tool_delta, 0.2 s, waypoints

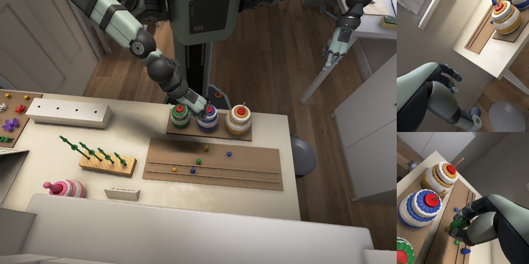R 6 576 374, 1 100 -1, 93 -1 -36, 12, tips 13 26 104, 20 50 105, 5 50 105, -9 36 47. L 453 517 557, 0 100 0, 27 0 96, 38, tips 13 -5 95, 13 -74 96, 5 -37 62, -8 -34 55. Base. Camera 1478, 2 88 47, 100 -2 0

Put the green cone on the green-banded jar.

R511471484500500483488t501511497i499494498m500494498r500500500 L500500500500500500501t500500500i500500501m500500500r500500500 B500500500
